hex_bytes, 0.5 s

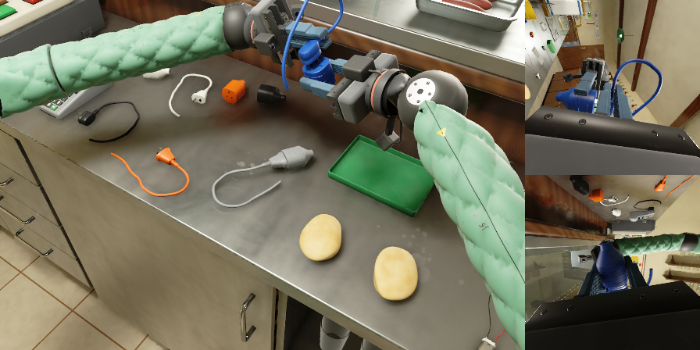R 91 435 643, -65 26 72, -67 26 -70, 41. L 93 383 668, 66 -28 -70, -39 -92 0, 8. Camera 698, 0 72 69, 100 0 0

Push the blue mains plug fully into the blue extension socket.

800800800800800800B6F7F47827F67FC801842FFF
